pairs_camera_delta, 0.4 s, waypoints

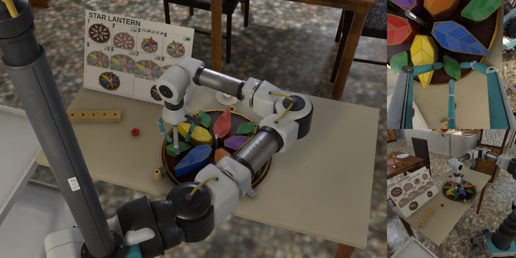R -52 48 1570, 3 61 79, -87 41 -28, 52, tips 0 -33 199, 28 16 200, -27 16 200. Base. Camera 1304, -4 -63 -78

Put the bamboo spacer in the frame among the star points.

position x=-44 y=+43 z=-61 rotation rx=-0.8 ry=-6.3 rz=-8.8 grip=-26 thumb thumb_x=+0 thumb_y=+13 thumb_z=-1 index index_x=-13 index_y=-8 index_z=-1 middle middle_x=+12 middle_y=-8 middle_z=-1 | base forward=+0 left=+0 turn_left=+0.0
